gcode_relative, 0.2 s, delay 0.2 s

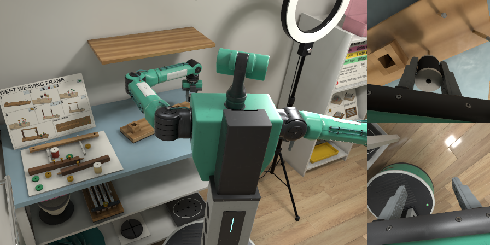R 336 -373 6, 0 0 -100, -16 -99 0, 76. L 659 89 102, 0 0 -100, 0 -100 0, 35. Base. Camera -1032 308 1151, 81 -9 -58, -7 -100 5

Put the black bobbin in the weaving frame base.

T2 G91 G1 X0.4 Y0.2 Z-2.3 A0.0 B0.0 C0.0 S25.3
